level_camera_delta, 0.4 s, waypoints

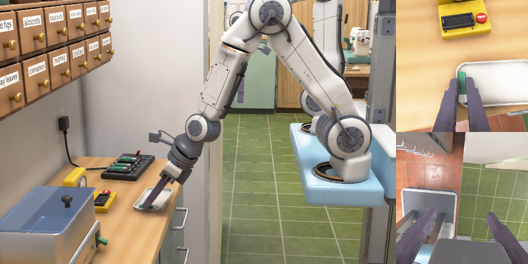R 139 358 1632, 0 100 0, 10 0 99, 80. L -126 516 1142, -56 82 14, 19 -4 98, 12. Camera 543, 0 28 96, 100 1 0

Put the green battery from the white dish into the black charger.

R500500500 L495472521499500500499
